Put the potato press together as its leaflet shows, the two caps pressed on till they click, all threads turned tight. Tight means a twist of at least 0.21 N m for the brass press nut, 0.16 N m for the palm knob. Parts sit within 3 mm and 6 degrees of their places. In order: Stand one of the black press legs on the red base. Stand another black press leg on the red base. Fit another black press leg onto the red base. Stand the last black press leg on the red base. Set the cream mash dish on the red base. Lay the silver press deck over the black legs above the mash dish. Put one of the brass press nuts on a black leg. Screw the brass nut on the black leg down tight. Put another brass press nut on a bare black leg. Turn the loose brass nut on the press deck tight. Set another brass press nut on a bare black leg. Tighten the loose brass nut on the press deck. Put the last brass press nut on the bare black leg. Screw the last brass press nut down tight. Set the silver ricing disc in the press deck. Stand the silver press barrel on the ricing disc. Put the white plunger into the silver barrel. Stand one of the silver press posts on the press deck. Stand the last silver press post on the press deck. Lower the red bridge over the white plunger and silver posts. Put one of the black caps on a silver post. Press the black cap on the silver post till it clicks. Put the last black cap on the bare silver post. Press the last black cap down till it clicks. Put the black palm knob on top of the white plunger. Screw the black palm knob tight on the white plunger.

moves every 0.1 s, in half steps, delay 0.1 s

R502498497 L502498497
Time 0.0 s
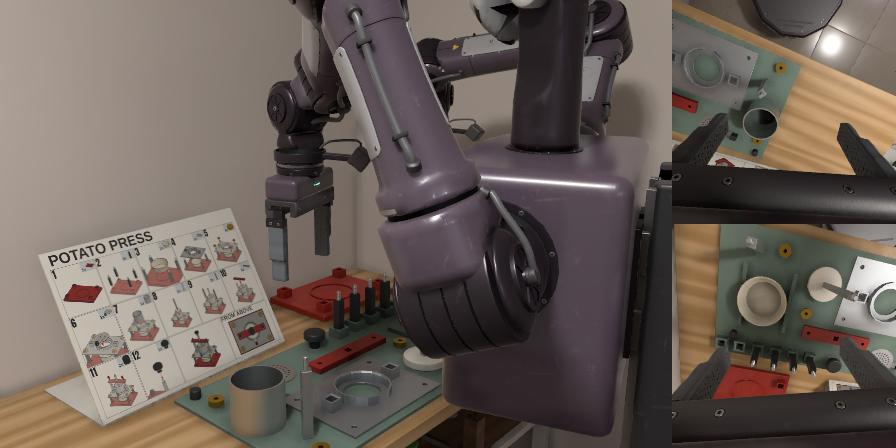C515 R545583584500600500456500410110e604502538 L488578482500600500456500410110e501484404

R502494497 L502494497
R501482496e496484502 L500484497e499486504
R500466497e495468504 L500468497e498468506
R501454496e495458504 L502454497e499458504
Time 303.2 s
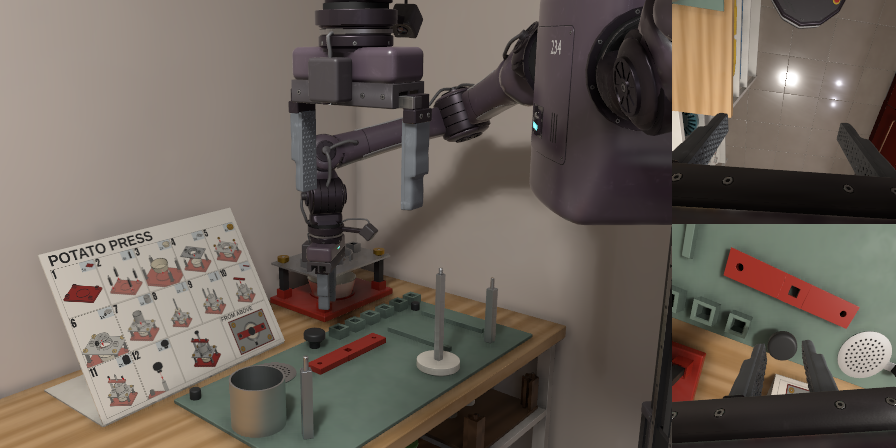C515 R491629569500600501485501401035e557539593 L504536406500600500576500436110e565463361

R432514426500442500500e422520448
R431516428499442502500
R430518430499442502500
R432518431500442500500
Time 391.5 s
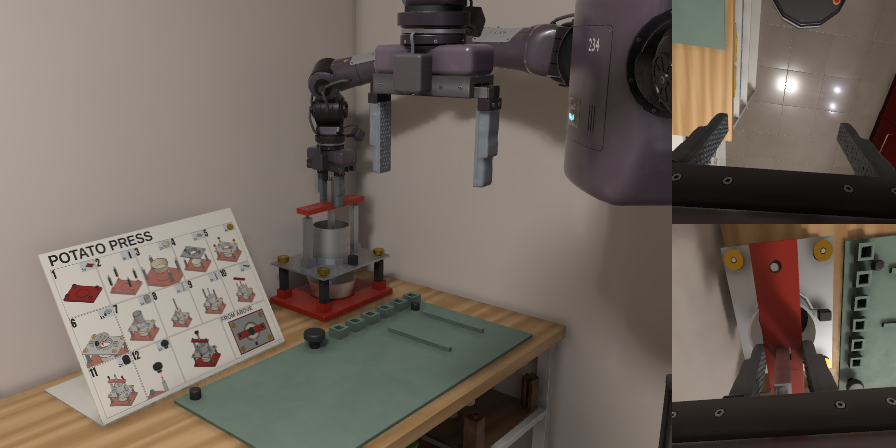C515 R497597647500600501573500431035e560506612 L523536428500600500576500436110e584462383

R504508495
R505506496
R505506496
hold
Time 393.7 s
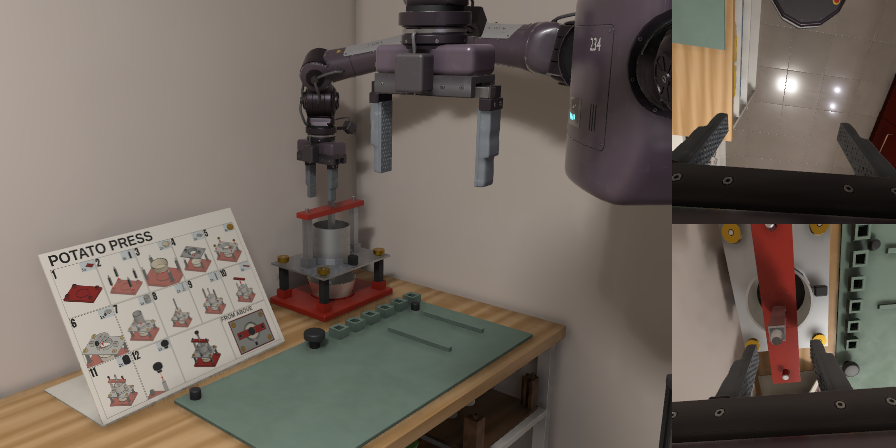C515 R488590637498600497573499432038e556503608 L524536428500600500576500436110e584462383

R442494413493496507500
R444494410493496507500
R449496406493498507500
R454500403493498507500
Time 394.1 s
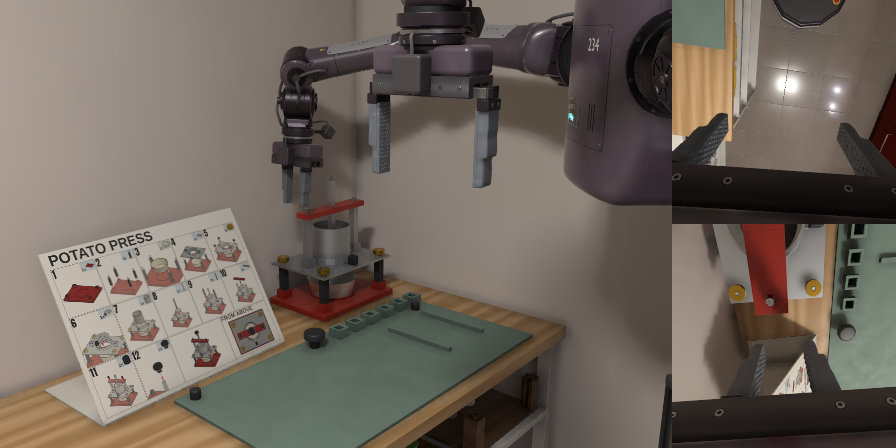C515 R475589618494599491575499434038e550504603 L523536428500600500576500435110e584462382

R460502402493498507497
R467506399491496506500e479504478
R472512398491496506500e481508482
R481520397493498507500e489512485
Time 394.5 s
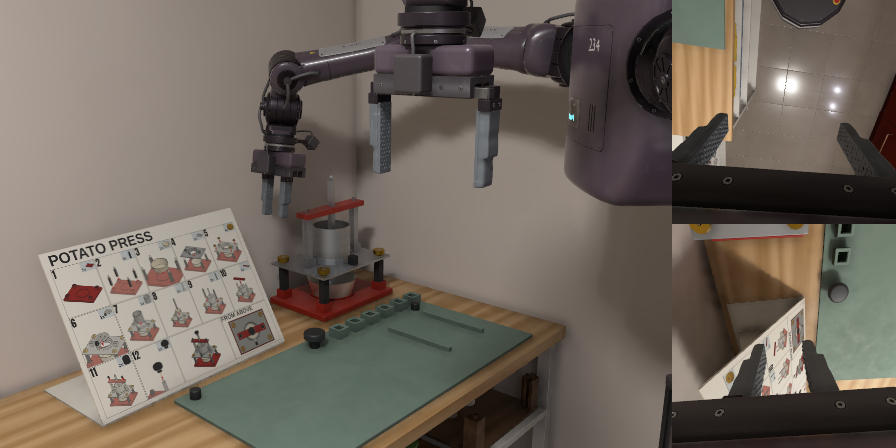C515 R466591596490598485577498436035e547505600 L523536428500600500576500436110e584462383

R489528399493498507500
R494534402493498507500
R498540404493498507500
R502550408490496507500
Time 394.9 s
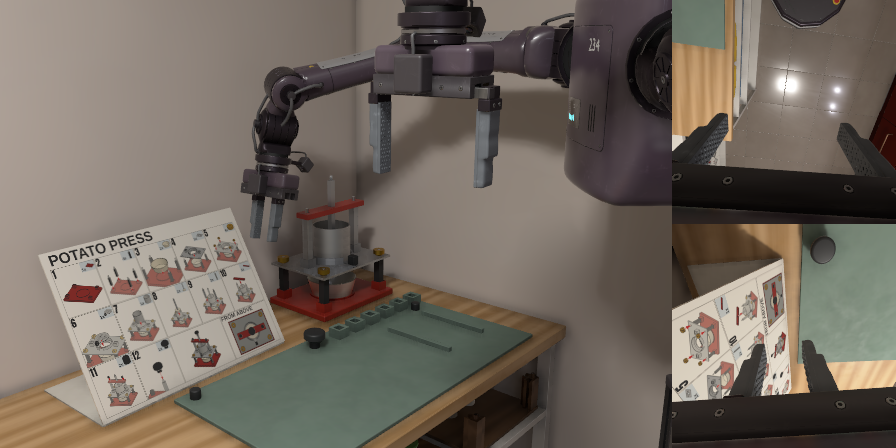C515 R464600571485596479578499437035e546509599 L524536428500600500576500435110e584462382

R506558413490496507500
R509568423493498507500
R508576431493498507500
R507584443493496507500
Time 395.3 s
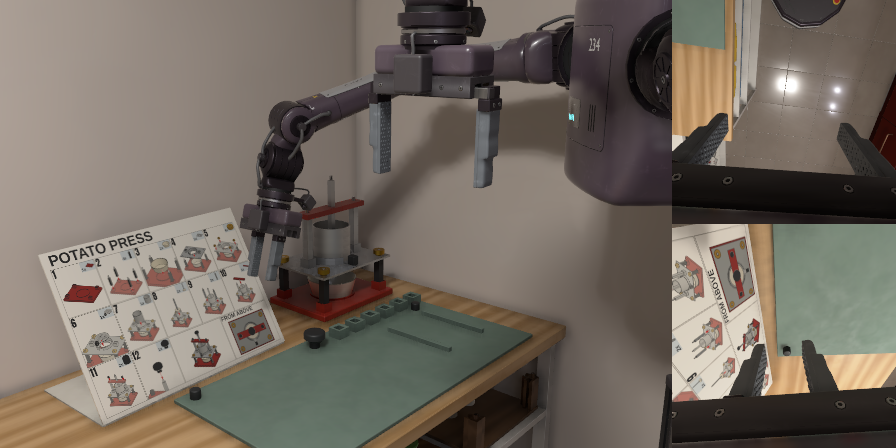C515 R465616555481594472579498439035e545519596 L523536428500600500576500436110e584462383

R507588453491496509500e490548473
R506586467493498507500
R504578481494498508500
R504566491495498506500
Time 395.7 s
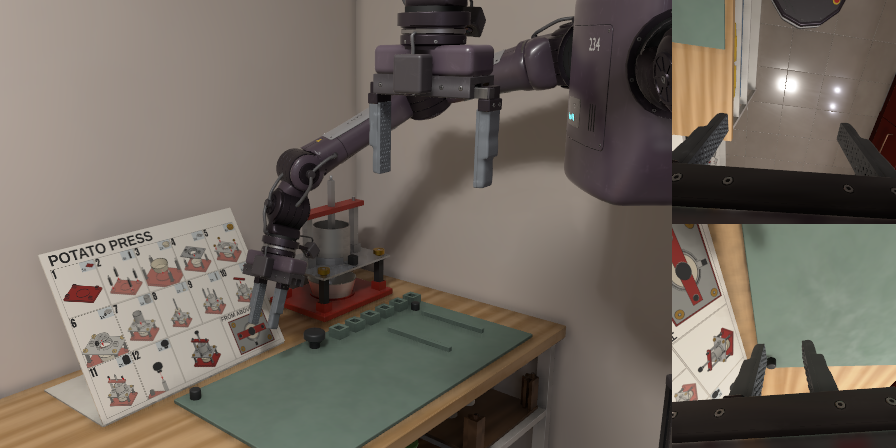C515 R465633548477592468580499441035e544529591 L523536427500600500576500435110e584462382

R505548496
R504524498498500503500
R503506500499500502500
R502498501
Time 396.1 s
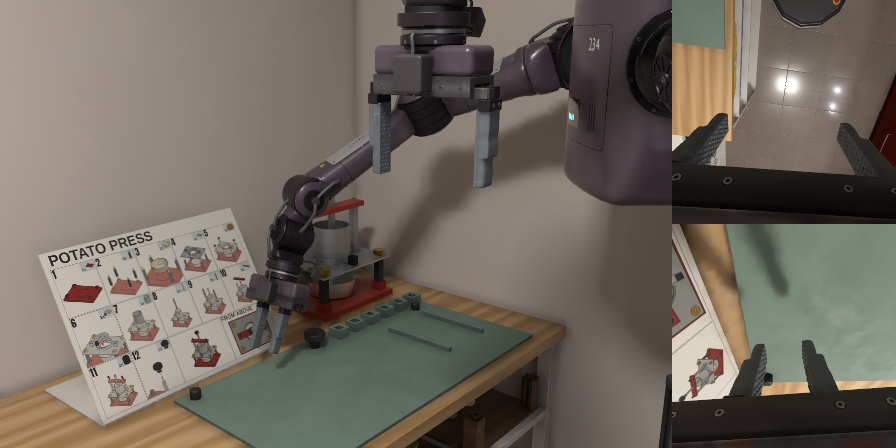C515 R466640548475591466581500441035e544534589 L523536427500600500576500435110e584462382

hold
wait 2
R502498504
hold
hold
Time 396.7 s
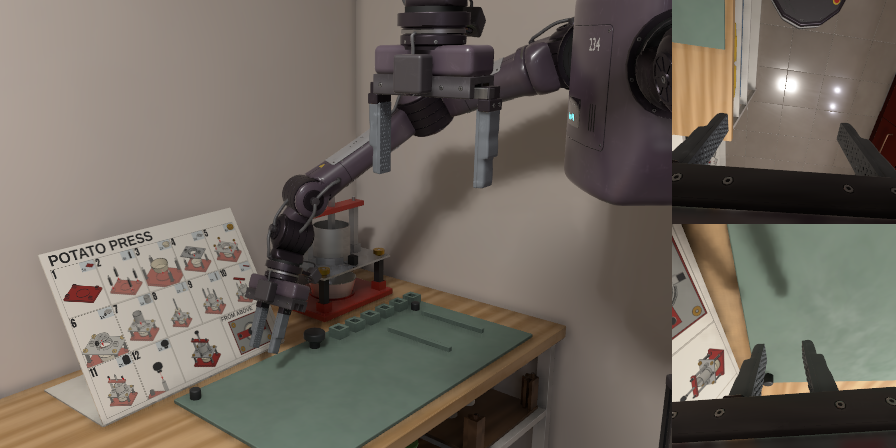C515 R466640548476591466581500441035e544534589 L523536427500600500576500436110e584462382

R502498501
hold
hold
B502503499
B508511495
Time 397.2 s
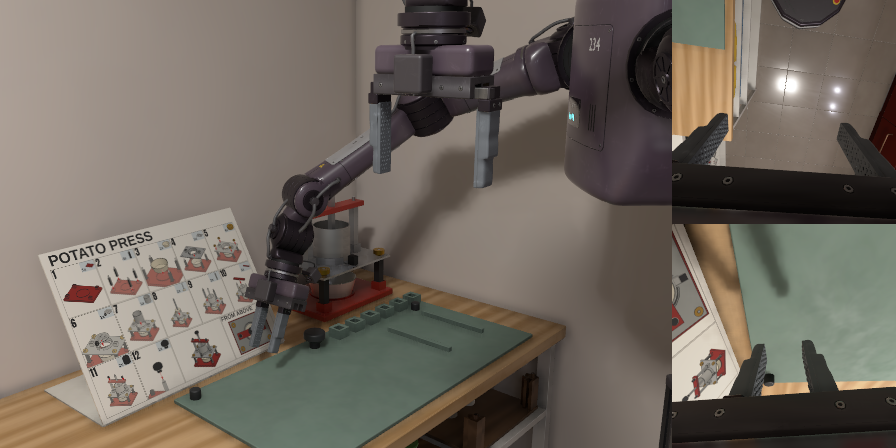C515 R465640548476591466581500441035e543534589 L523536427500600500576500435110e584462382

B517523490
B525534485
B531542481
B534546480
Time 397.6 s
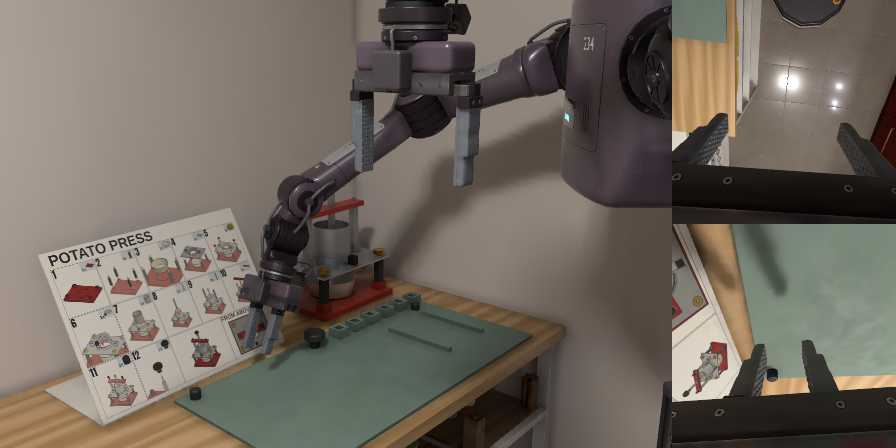C515 R459640544474591466579500438035e537534578 L513536421499600500574500433110e568462371

B535547480
B533544480
B529538482
B522529486
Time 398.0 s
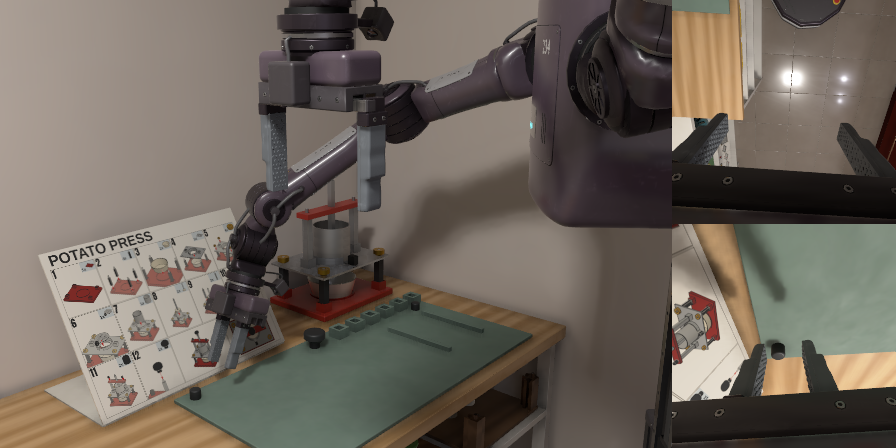C515 R446640533473591469575500433035e527534565 L492537406500600500570500428110e546462355

B514518491
B505507497
hold
hold
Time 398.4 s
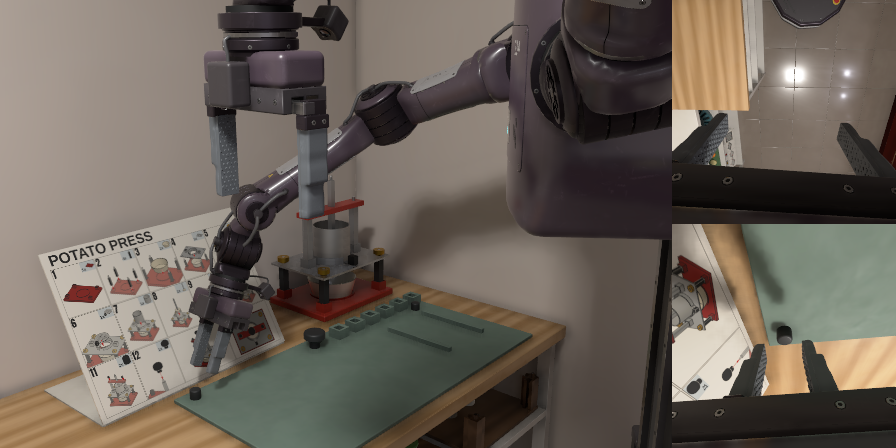C515 R441640530472591469573500432035e525534562 L485537403500600500568500427110e541462352

hold
hold
hold
hold
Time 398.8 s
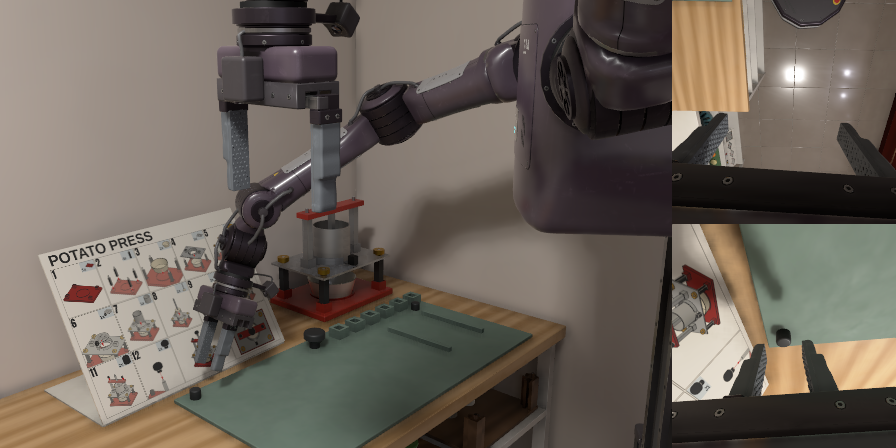C515 R442640531472591469573500432035e525534561 L486536404500600500568500427110e540462352

hold
hold
hold
R500508497
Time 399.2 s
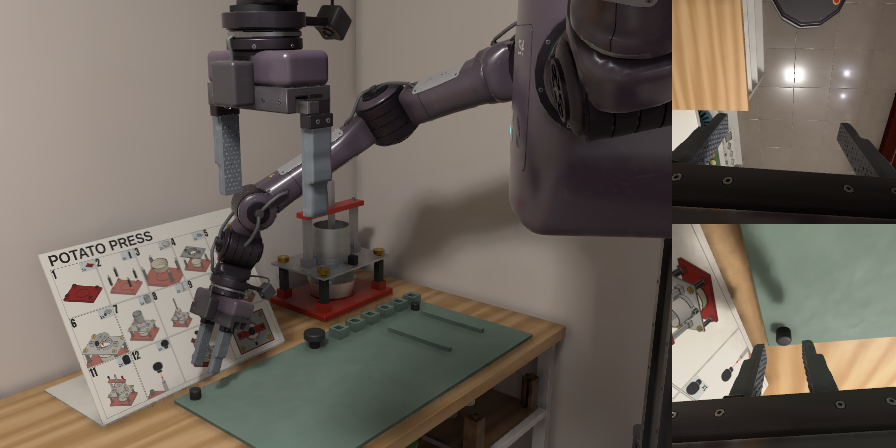C515 R442640530472591469573500432035e525534562 L485536403500600500568500427110e541462352

R493520490
R489532485
R487536483499500502500
R491532486
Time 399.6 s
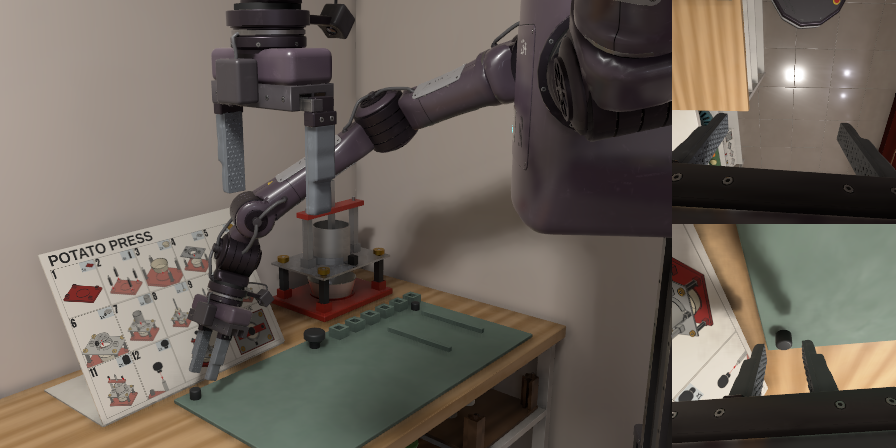C515 R440646528472591469573499432035e522539554 L485536404500600500568500427110e540462352

R496522492
R500510497
hold
hold
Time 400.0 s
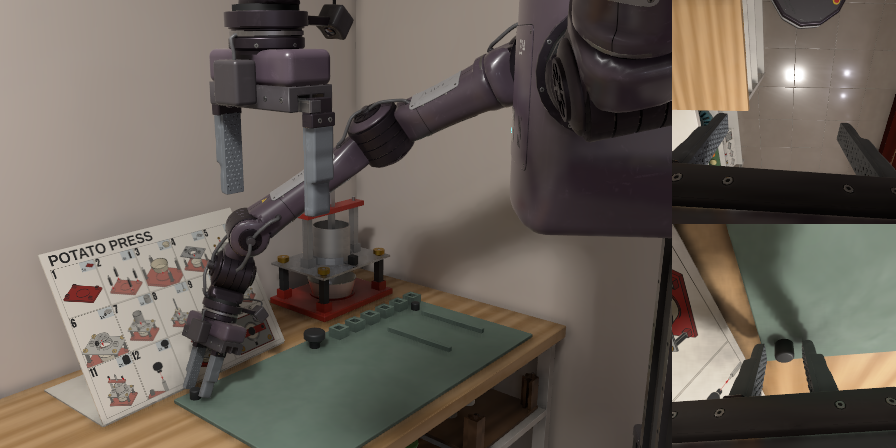C515 R438650527471590469573500432035e521541550 L486536403500600500568500427110e541462352

R503498502502500501465
hold
R503496500500500500500
hold
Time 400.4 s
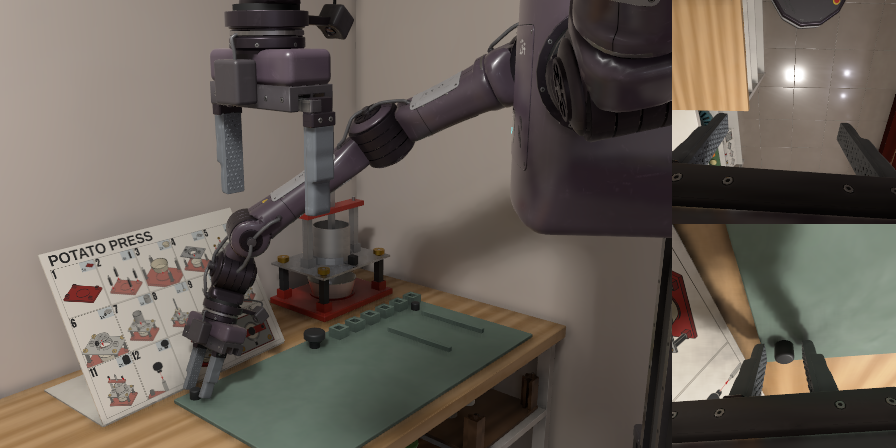C515 R438650527471591469573500432033e521541550 L485536404500600500568500427110e540462352

hold
hold
hold
hold
R506484502
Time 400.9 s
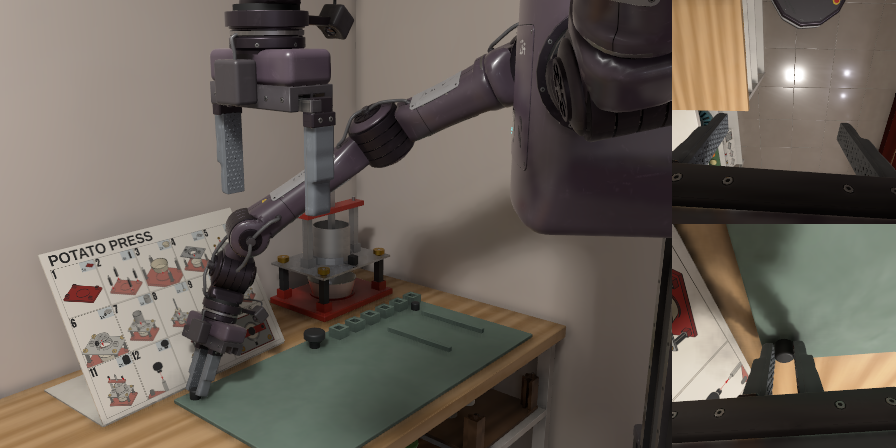C515 R438650527471591469573500432018e521541550 L486536403500600500568500427110e540462352

R512470504
R527462514500504500500
R545460523501508498500
R563456533501510498500
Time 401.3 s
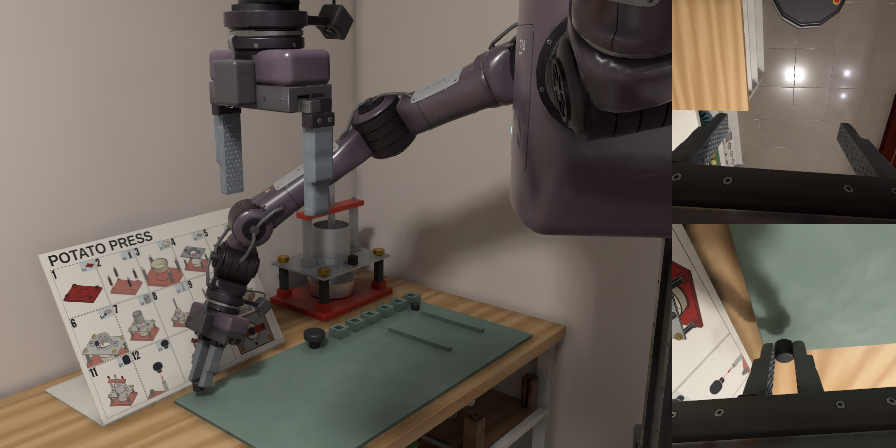C515 R443643529470591471571501430018e526536562 L485536403500600500568500427110e540462352

R577456541500514497500e558464577
R582456547500518497500
R586458548501518496500
R588460552501518496500
